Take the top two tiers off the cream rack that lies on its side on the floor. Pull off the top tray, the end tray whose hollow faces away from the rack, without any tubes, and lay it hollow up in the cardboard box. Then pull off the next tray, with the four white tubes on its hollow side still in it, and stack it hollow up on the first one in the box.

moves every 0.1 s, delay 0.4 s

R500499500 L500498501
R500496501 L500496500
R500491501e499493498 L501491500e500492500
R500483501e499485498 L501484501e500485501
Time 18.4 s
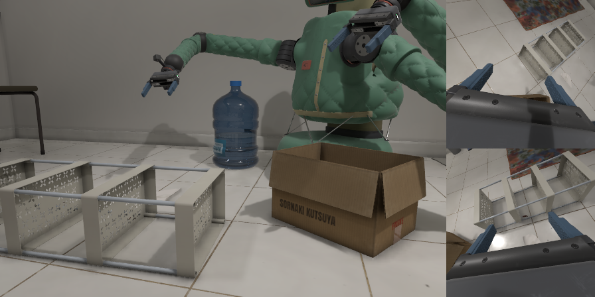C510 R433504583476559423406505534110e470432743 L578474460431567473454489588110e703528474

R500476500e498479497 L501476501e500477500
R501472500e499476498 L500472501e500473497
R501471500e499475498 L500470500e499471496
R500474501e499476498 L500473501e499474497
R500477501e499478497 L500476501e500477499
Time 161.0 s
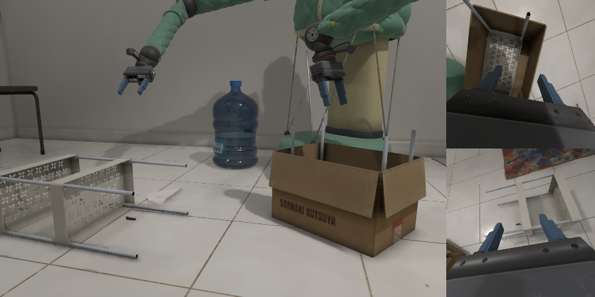C510 R413502561477567429405500531076e457393699 L588511500522594475423501437076e666404447

done
